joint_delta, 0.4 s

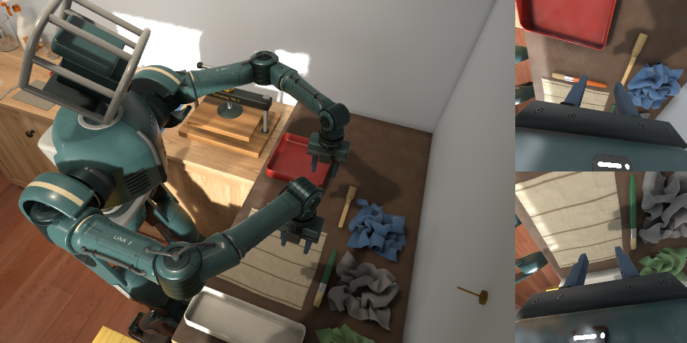R joints 95 10 -92 70 -85 91 -27, 528 -19 150, -1 -1 -100, 100 -6 -1, 50. L joints 94 42 -91 80 93 -93 -53, 542 251 155, 0 1 -100, 100 -4 0, 50. Torso joints 396. Base. Camera 600 -542 1017, -21 63 -75, 95 33 1

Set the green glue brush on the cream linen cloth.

R501502500505500500503500 L501502500505500500502500 B567498500
